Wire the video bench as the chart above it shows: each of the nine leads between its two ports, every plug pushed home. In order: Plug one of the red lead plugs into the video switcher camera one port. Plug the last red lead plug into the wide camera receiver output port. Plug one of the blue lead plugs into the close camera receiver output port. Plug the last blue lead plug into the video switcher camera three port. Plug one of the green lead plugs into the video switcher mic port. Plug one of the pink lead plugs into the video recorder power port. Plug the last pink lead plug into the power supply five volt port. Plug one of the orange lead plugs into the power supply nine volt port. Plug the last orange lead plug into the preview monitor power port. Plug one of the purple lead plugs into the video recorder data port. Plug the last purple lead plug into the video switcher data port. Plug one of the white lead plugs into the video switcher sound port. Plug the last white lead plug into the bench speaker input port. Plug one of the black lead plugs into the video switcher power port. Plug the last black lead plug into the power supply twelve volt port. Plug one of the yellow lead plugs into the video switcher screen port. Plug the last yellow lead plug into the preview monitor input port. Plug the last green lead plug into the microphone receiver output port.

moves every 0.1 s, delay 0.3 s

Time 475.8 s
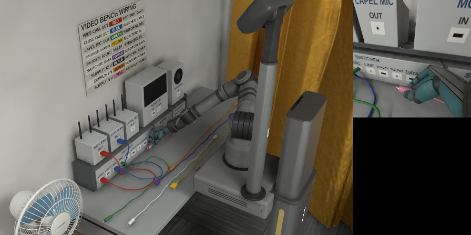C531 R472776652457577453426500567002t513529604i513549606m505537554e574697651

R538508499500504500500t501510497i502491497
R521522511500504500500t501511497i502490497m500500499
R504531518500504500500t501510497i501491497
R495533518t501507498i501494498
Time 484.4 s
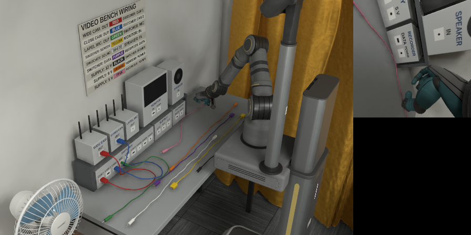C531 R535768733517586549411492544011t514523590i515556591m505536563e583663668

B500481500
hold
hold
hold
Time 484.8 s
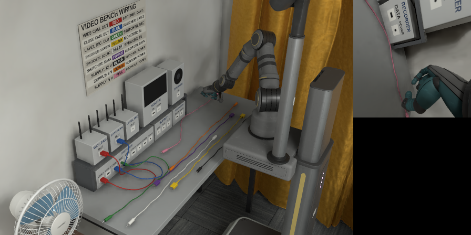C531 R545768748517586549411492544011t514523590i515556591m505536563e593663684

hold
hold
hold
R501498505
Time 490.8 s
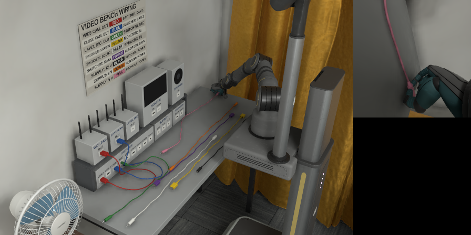C531 R560788795522585547415492553002t515528590i515548592m505537554e598700705

R500489500
R500484499500499500500
R498478498500498500500
R496473495500496500500
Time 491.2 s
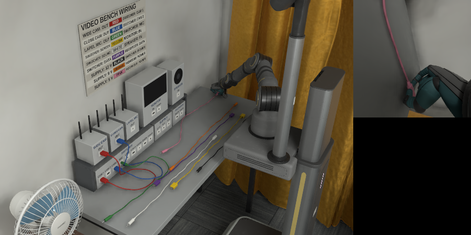C531 R559787795522585547415492553003t515528590i515548592m505537553e598699705

R493470490500493500500
R489469485500488500500
R485471480499483500500t500506497
R482472476499480500500t501508496i502493496
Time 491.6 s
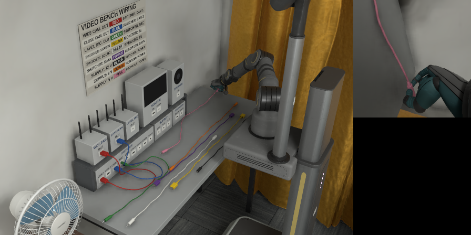C531 R559780795521585548414492551003t515528590i515548592m505538553e599694704

R480472474500478500500t501509496i502491495
R480473472500478500500t501510495i502490494
R479477471500477500500t501511495i501489494e524499493
R478482469500477501500t502512494i500489493e520502495
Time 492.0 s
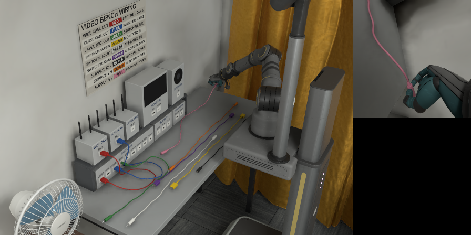C531 R554770788512586550407493535002t515528590i516548592m505538553e607688701

R476489466500477501500e517506497
R475494464500477501500
R474497462499477500500
R474499462499477500500
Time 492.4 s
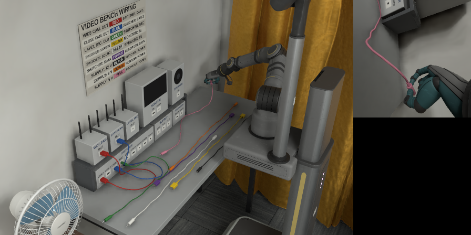C531 R547762778498585552401493509001t514529590i518547592m505538553e616687698

R474500462500477500500t502510495i502490494
R475501462500478500500
R475501462500478500500t501506497i501493496m500500499
R476503460499478500500t501505498i501495497
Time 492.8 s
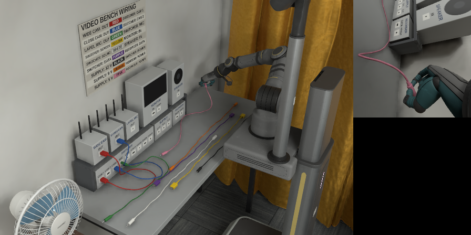C531 R537760765484585549402493481002t515528590i515548592m505538553e620689698

R479506459500477500500
R483510456499477500500
R488515453500477500500
R491520450499478500500
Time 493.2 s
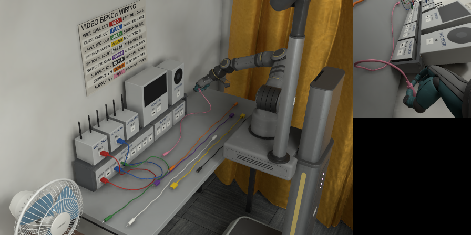C531 R528761751471585544411493456002t515528590i515548592m505538552e620693699

R494523449499478500500
R494524452499480500500
R492524461500482500500
R489523473500486500500
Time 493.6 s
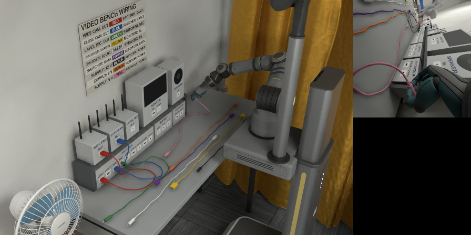C531 R523765735461585534426493433002t515528590i515548592m505538552e621697700

R486522487500491500500
R484519497499495500500
R485515504
R487510506
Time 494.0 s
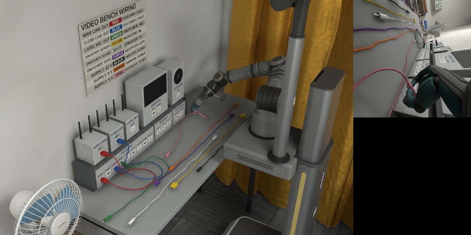C531 R520774720454585524443493418002t515528590i515548592m505538552e619703702

R491505505
R495501503
hold
hold
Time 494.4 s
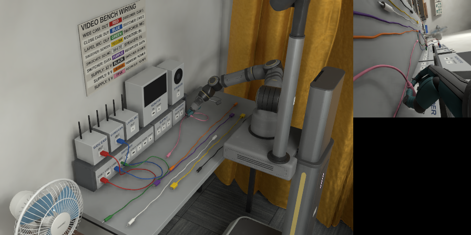C531 R515780720453586521447492416002t515528590i515548592m505538552e613708704

hold
R498500501500500498500
R496500502499500497500
R495500503498500496500
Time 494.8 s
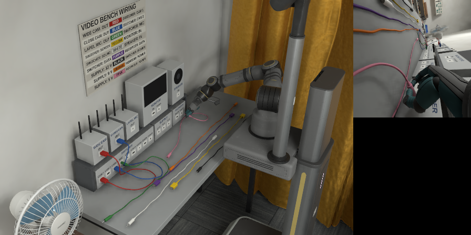C531 R514780721453586521447492416002t515528590i515548592m505538552e612708704

R495500503498500497500
R495500503
R495500503
R495500503
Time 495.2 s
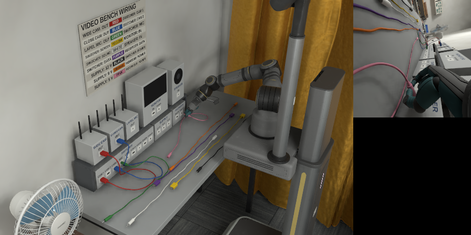C531 R513780721455587521447492416002t515528590i515548592m505538552e610708705

R496499503
hold
hold
Rt500506497i501493496
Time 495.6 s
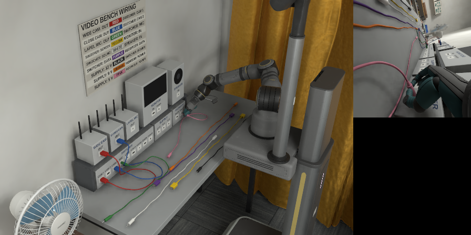C531 R511780722457588519447492416002t515528590i515548592m505538552e607708705

Rt500508497i502492496
Rt500509496i502491495
Rt501512495i503488493m500500501
R499500501t501513494i502487492
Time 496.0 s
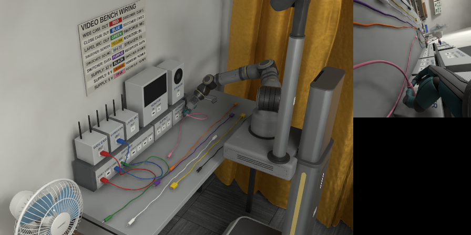C531 R511780722457588519447492416002t515528590i515548592m505538552e607708705

R498500502t501515492i503486490
R497499503
R496499504
R495499504
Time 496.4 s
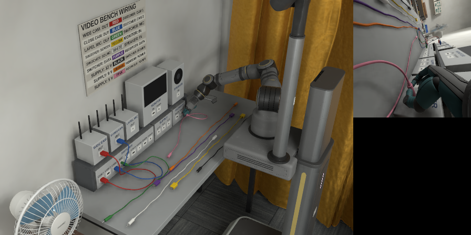C531 R511780722457588520447492416002t515528590i515548592m505537553e607708705

R495499504
R494499505
R493499506
R492500506
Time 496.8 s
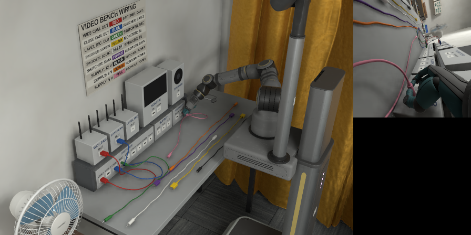C531 R510780723457588519447492416002t515528590i516548592m505538553e606708705

R492500506
R493499505
R494499506
hold
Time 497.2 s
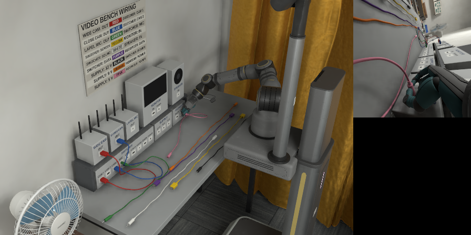C531 R509780724457588519447492416002t516528590i516548591m505538553e604709705

hold
hold
Rt499513494i502486492
R496499504500501500500t499509496i501490494
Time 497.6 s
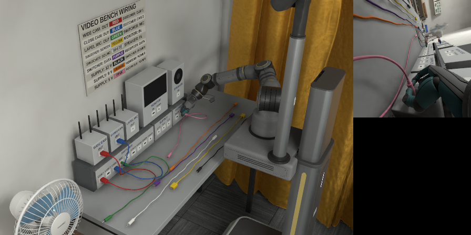C531 R508780724457588519447492416002t517529589i516548591m505538553e603709705

R498499503t499503499i500496498
R499499502t500499500i501500500
R501499501i501501500
R502499499i501499500
R503498498t500499500i500500499
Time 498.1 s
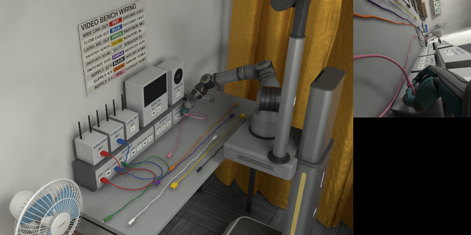C531 R508780724457588519447492416002t517529589i515548592m505538553e603709705

R504496497t500495501i500503499
R506492496t498493501i499507498m500499504
R508486495t498496500i498507499m500499506
R510479493t498499500i498504500m500499506
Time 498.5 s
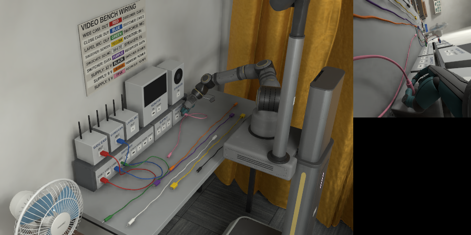C531 R508780724457588520446492416004t517527590i516550593m505538553e604709705

R511474490499501500500i499501501m500500505
R507468486496504499500
R500464483494507498500m500500502
R490459478490510496500m500500501
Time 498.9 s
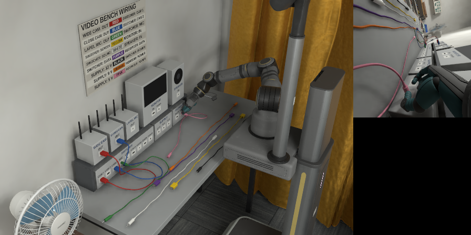C531 R511776723457588520446492416012t515522590i514557591m505536559e608705705

R482457475488513496500
R477454472486515496500
R476455472485516495500
R477462472484516495500
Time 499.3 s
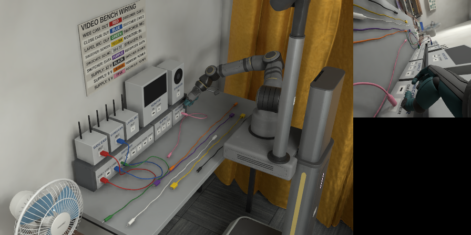C531 R512763717460590517440489421012t515522590i514557592m505536562e611695702

R479473472484516495500
R482488472484515494500
R485502472484515494500
R488514473483514493500
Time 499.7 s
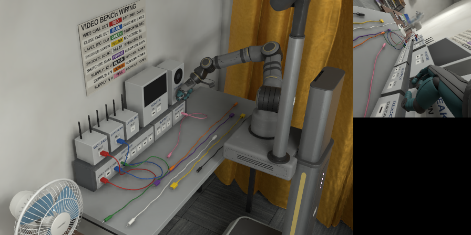C531 R504748707468594508425480437012t515522590i514557592m505536562e607683699

R490521473483514493500
R491524474483514493500
R492525473483514494500
R493524473483514494500
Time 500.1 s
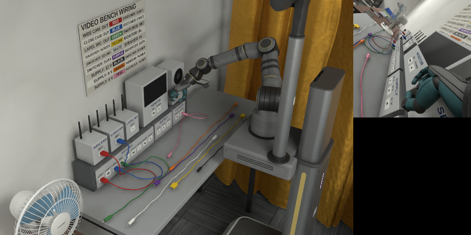C531 R499747696476597494413476456012t515522590i514557592m505536562e602678697

R493524471483514493500
R495522470484514493500
R497521469484515493500
R499519468485516494500
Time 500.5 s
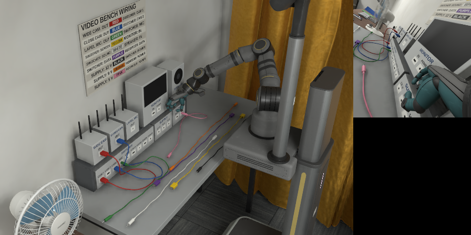C531 R496756686481596477406476477012t515522590i514557592m505536562e597680699

R500518466485516494500
R501517465485516493500
R501517465485516493500
R501518466486516493500
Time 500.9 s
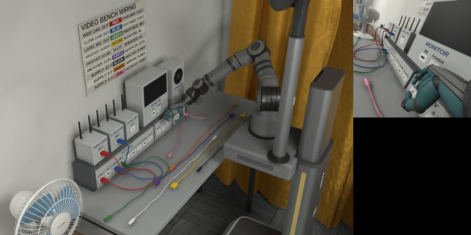C531 R495763675484591462402482499012t515522590i514557592m505536562e593683700

R501518468487515494500
R501518474489512495500
R501517480492509496500
R500515488495506498500
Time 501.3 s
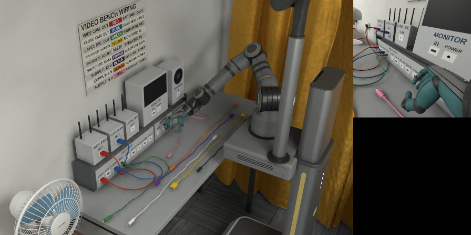C531 R495769662482584449403492521012t515522590i514557592m505536562e589686701

R500511494
R500506498
hold
hold
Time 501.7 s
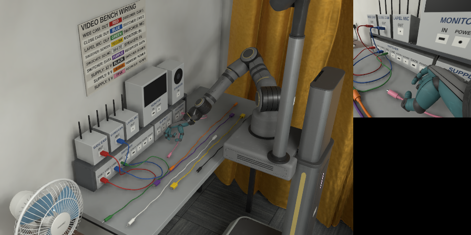C531 R495775654479579442406500533012t515522590i514557592m505536562e586693703

hold
R499502498500501500500
R498505495
R497509490500502500500
R495512486500502500500
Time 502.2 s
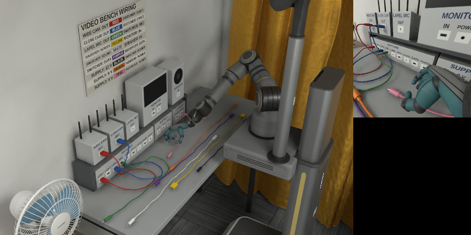C531 R495777653479579442406500534012t515522590i514557592m505536562e586695703

R494515484500502500500
R494516483500502500500
R495515486500502500500
R497514489
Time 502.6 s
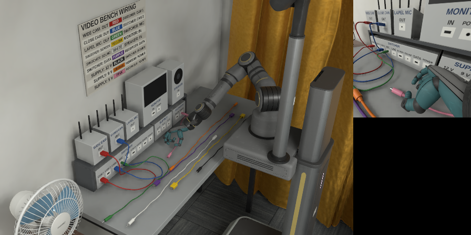C531 R494780650478579443407500536012t515522590i514557592m505536562e584699703

R498512493500501500500
R499510496
R499507498
R499505499
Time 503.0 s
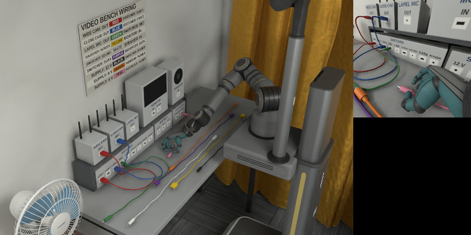C531 R492785645477579443407500538012t515522590i514557592m505536562e580706703

hold
hold
Rm500500501
Rt500505500i501495500
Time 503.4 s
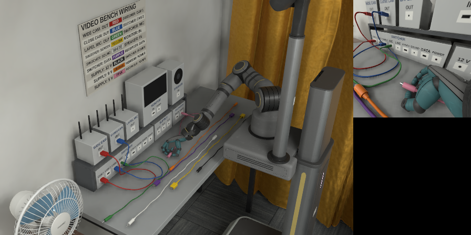C531 R491788644476579443408500539012t515522590i514557592m505536562e579709703

hold
Ri501495500
Ri501495500
Ri500495500
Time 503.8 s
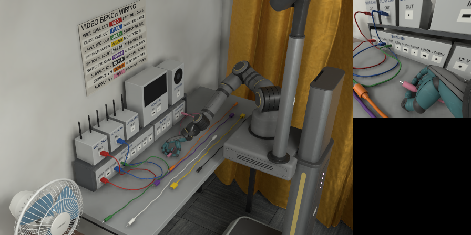C531 R491788644476579443408500539010t515523590i514556592m505536562e578709703

Rt500501500i499500500
Rt500499500i500498499
Rt500503498i501495497m500500499
Rt501506496i502491495m500500497
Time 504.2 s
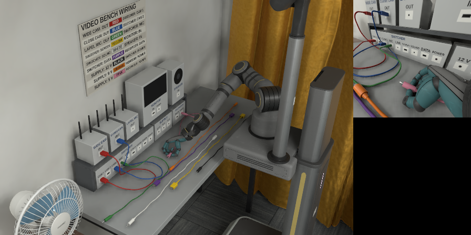C531 R491788644476579443408500539003t515527590i515550592m506536562e578709703

Rt501508496
Ri501493497m500500497
Rt500504499i500496499m500500497
Rt500503499i500497499
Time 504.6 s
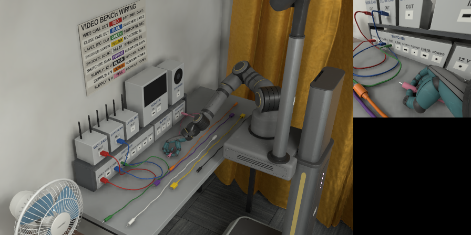C531 R491788644476579443408500539002t515527590i516548591m506536560e578710703

Rm500500497
hold
hold
R500498500t501505498i501496498m500501499
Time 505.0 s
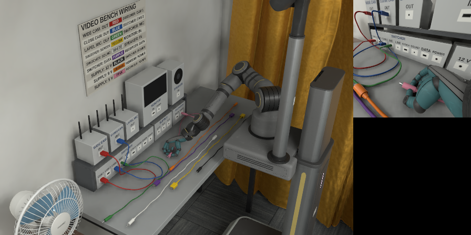C531 R491788644476579443408500539002t515527590i515548591m506536557e578710703

R500495500i501495498m500501499
R500490500t501506498i501494498m500501499
R500485501m500501499
R499478503500501500500
R498473506500503500500
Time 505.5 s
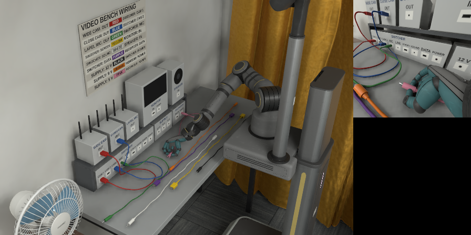C531 R491788644476579443408500539002t515527590i516548592m506537554e578709703

R495469511500507500500
R492467518500511500500e507471497
R489466526500516500500e508472496
R486466531500519500500e506472494
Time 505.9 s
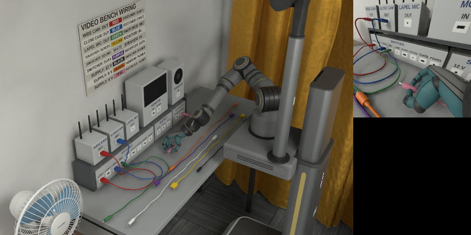C531 R491781644476579444408500540003t515527590i515547592m506538553e579702703

R486468533500522499500e504474493
R487471533500523499500e501477492
R491477530501523500500
R496483526501522500500i501494496
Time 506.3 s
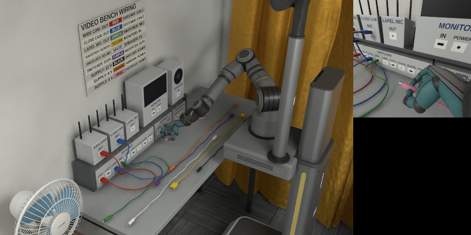C531 R487769653466579449416500555003t515527590i515547592m506538553e581692701

R501491521501522500500
R505496517500523500500t500508497i501493496
R508499515500523501500t500506498i501495498
R509500514500523501500i501494497e493506500
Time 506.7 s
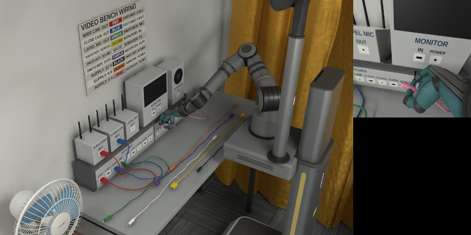C531 R483761664454579460434500576003t515527590i515547592m506538553e582685699

R509501514500523500500t501508497i501493496e491507500
R508501514500523500500t502509496i502492495
R508501514500523500500t501510495i502491494
R508501514501523500500t501511495i502489494
